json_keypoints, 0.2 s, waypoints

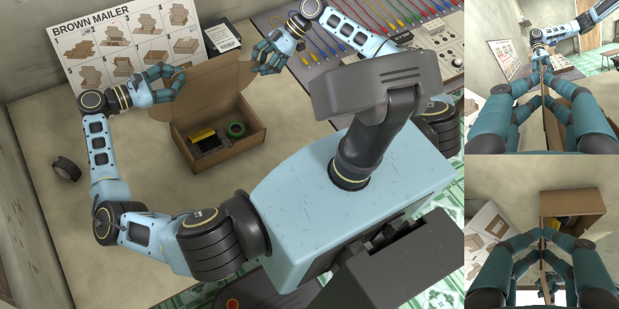R 556 -165 162, 2 68 -73, -100 4 1, 0, tips 18 -5 131, 19 8 130, -19 6 131, -19 -9 131. L 550 81 258, -2 -100 -1, -95 2 -30, 0, tips 19 6 130, 19 -7 131, -19 -5 130, -19 8 131. Base. Camera -136 338 1098, 43 -27 -86, -48 -88 3
{"right": {"points": [553.2, -247.5, 249.2, 565.6, -165.7, 161.7, 545.7, -164.8, 162.0], "thumb": [18.3, -4.8, 130.8], "index": [18.6, 8.4, 130.3], "middle": [-18.6, 6.3, 131.3], "ring": [-18.6, -9.0, 130.8]}, "left": {"points": [552.0, 201.3, 259.6, 540.0, 81.6, 254.9, 559.1, 81.1, 261.0], "thumb": [18.7, 6.1, 130.2], "index": [18.6, -6.6, 131.1], "middle": [-18.6, -4.8, 130.2], "ring": [-18.6, 8.0, 130.8]}, "base": [0.0, 0.0, 0.000]}

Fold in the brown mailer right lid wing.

{"right": {"points": [553.9, -247.4, 248.3, 566.3, -165.9, 160.5, 546.3, -165.0, 160.8], "thumb": [18.3, -2.6, 130.0], "index": [18.6, 5.1, 128.8], "middle": [-18.6, 1.2, 129.2], "ring": [-18.6, -3.9, 128.8]}, "left": {"points": [544.7, 202.0, 256.8, 530.6, 83.1, 244.5, 546.2, 81.6, 257.7], "thumb": [18.7, -11.9, 120.2], "index": [18.6, 23.2, 111.3], "middle": [-18.6, 22.2, 112.2], "ring": [-18.6, -21.3, 112.0]}}
